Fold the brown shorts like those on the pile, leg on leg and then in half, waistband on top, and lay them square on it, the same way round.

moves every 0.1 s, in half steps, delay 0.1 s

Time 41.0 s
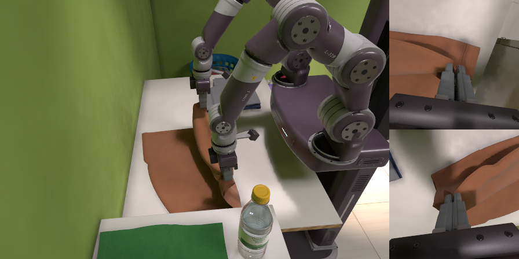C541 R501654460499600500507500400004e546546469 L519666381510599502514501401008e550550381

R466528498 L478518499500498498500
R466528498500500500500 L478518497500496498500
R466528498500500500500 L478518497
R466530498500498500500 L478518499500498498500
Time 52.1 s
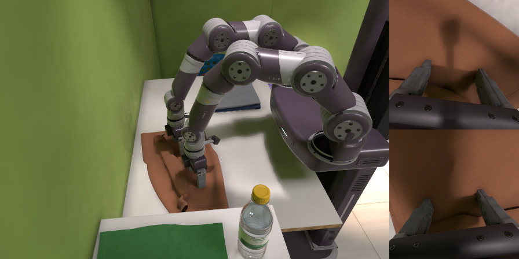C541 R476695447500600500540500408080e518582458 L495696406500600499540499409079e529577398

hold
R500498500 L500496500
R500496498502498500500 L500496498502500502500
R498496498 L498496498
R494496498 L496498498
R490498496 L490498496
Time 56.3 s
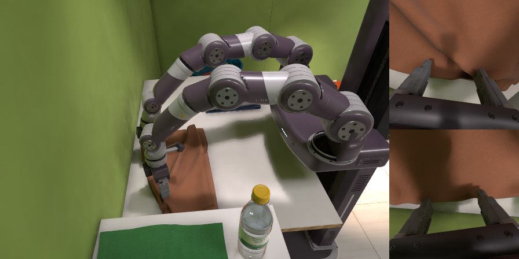C541 R445686433478597490541500409080e514591455 L465687392499600501540501409079e520586388

R508456500500504500500 L522456505498504500500
R514456503500508498500 L534454508498508500500
R518456505500510498500 L544452508500510498500
R520456505500512498500 L556452511500512498500
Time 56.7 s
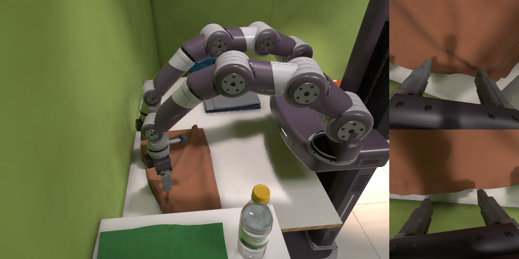C541 R447677433478597491537500407080e517582455 L470678393499600500537500407079e526574388

R524456505502514498500 L563454513500514498500
R526460505502514498500 L563458513500514500500
R524464505500514496500 L563460513500514500500
R522468505500512496500 L560466511500512498500
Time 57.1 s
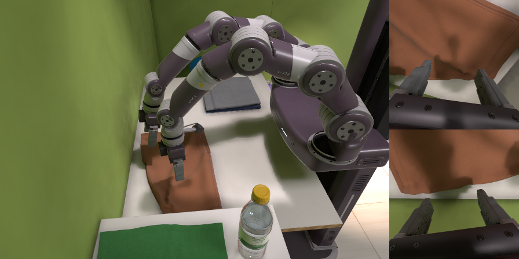C541 R452668434478597494527500404080e521574455 L483668396499600500527501404079e536561390

R518472505500510498500 L550472510500510496500
R512484503500506498500 L530482505500506498500
hold
hold
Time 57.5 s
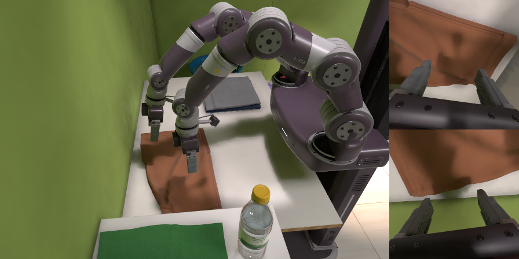C541 R455664435479598495521500402080e523570456 L491663397499600500521500402079e541556390

hold
R500498494500502500503 L506498506500502498500
R501500488 L511498513500504500503
R499502484500504500494 L515498517500504500500
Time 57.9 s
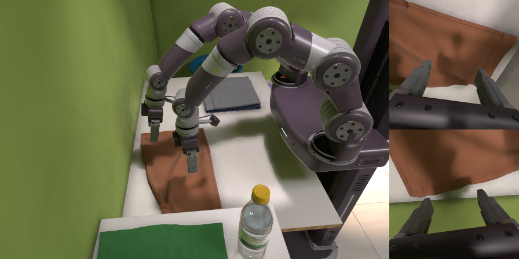C541 R455664434479598496520500402083e523571455 L492664398500600500520500402079e541556391

R497502482500506502493 L517498517500504500494
R493502478500506502500 L519498521500506500500
R493504474500506500500 L521498523500506500500
R495506472500506502500 L523500525500506498500
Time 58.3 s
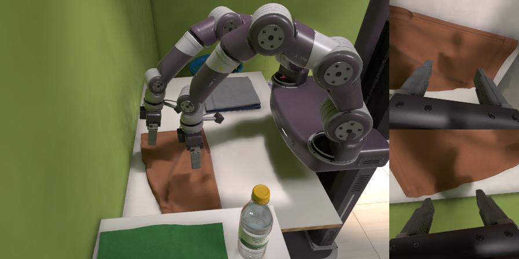C541 R453665429479598497516500401076e522574452 L495663403500600500516500401076e543555393

R495506472500506502496 L525500525500508498496
R493502474500506502500 L523498525500508500500
R495504474500506502500 L521498525500506500500
R495504476500506502500 L521498521500506500500
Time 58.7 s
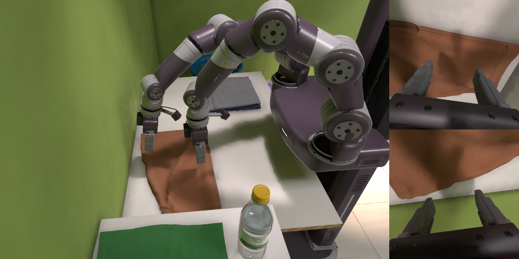C541 R452666423478598498511500401072e521578448 L500664408500600500511500401072e546554396

R495502480500506500500 L519498519500506500500
R497502484500504500500 L515498515
R499502488500502502503 L511498513500504498503
R500500494
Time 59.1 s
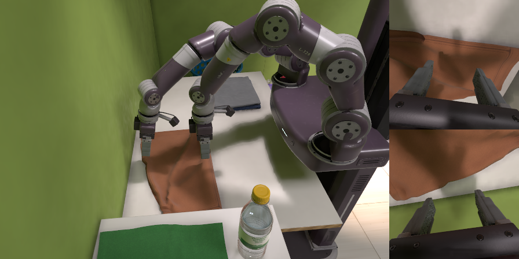C541 R450667419478598499507501400072e520582445 L504664412500600500507499400073e547553398

R500498498498500500495 L504500502502500500495
hold
L502498502500500500500
hold
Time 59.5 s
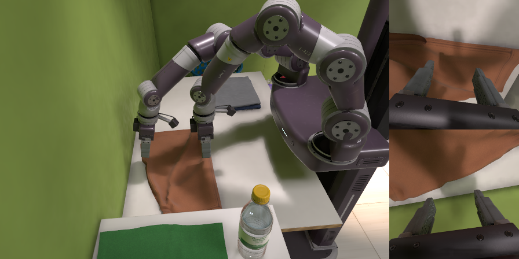C541 R450668418478598498507500400070e520582445 L504664412501600500507500400070e547553398

hold
hold
R502502500 L500504502
R502508500 L498510506
R502514500 L494516510
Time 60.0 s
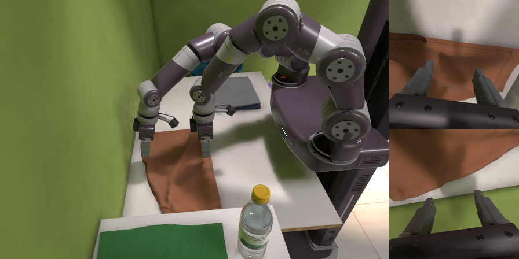C541 R450668418478598498507500400070e520583445 L504665413501600500507500400070e546554398

R502522500 L489522512
R502528500 L487530513500500502500
R502532500 L487536515
R502536500 L487540515
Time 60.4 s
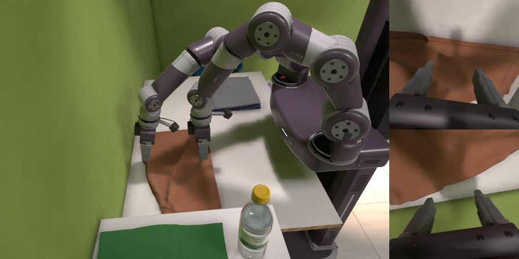C541 R450674418478598498507500400070e519587445 L501671416500600500507500400070e542560401

R502538500500500502500 L487544515
R502540500 L489546514
R502538500 L489546512
R502536500 L492544510
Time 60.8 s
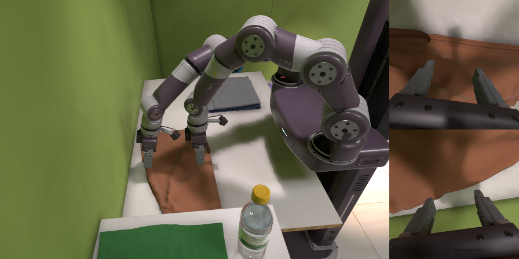C541 R450683418477597499507500400070e517593444 L498681419501600500507500400070e536568404

R502532500 L494540508
R502530500 L496536504
R502524498 L496530504
R502516498 L498520502
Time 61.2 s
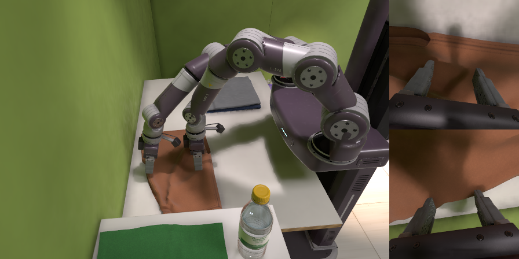C541 R450691418478597499507500400070e516598443 L496690420500600500507500400070e532575406

R502508500 L500512502
R502504502 L502506500
hold
R502498500
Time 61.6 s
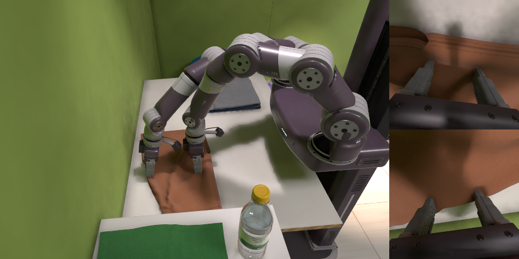C541 R450693418477597499507500400070e516600443 L496693420500600500507500400070e532577406

hold
hold
R502500500 L502502500
R502502500 L502504500
R500502500 L500504500
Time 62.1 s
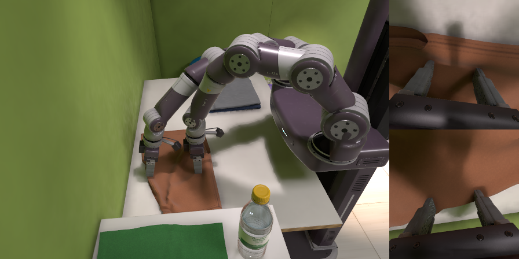C541 R450693418477597499507500400070e516600443 L496694420500600500507500400070e531577406

R500502500 L500504500
R502504502 L502504500
R502504502 L502504502
R502502500 L502502502
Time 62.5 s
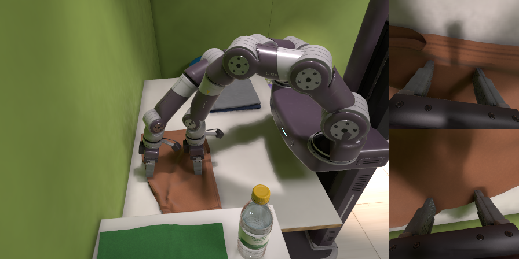C541 R449694418477597498507500400070e516601443 L496695420500600500507500400070e531578407

R502500500 L502500500
hold
L502500500
R502500500 L502500500
L502500500
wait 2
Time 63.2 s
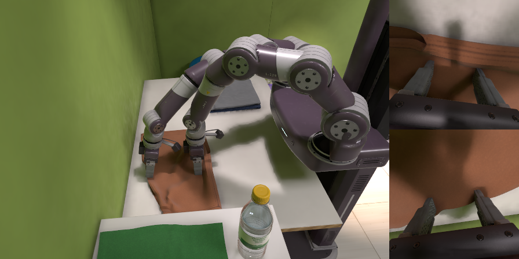C541 R449694418477597498507500400070e516602443 L496695420500600500507500400070e531579407

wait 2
R502502502 L502500500
L504500500
R502500500 L508500500
L508498502
L508498502
L508500502
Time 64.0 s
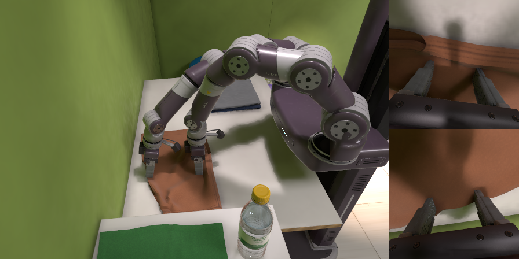C541 R449695418477597498507500400070e516602443 L497696421500600500507500400070e531578407

L508500502
L508498500
L508498500
L508498502
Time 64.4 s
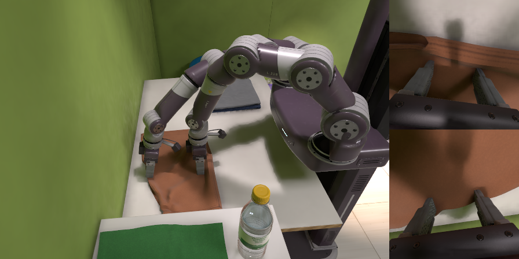C541 R449695418477597498507500400070e516602443 L498696421500600500507500400070e532578407

L508500502
L508500500
L510498500
L510498502
